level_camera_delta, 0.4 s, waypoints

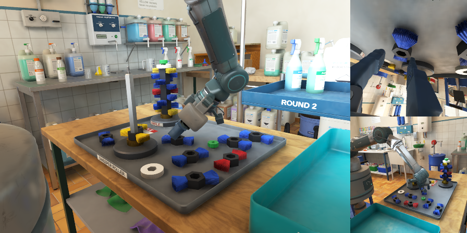R -13 257 698, -66 73 19, -28 0 -96, 55. Camera 303, -1 28 96, 100 4 0

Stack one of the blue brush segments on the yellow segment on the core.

R499520500500500500500
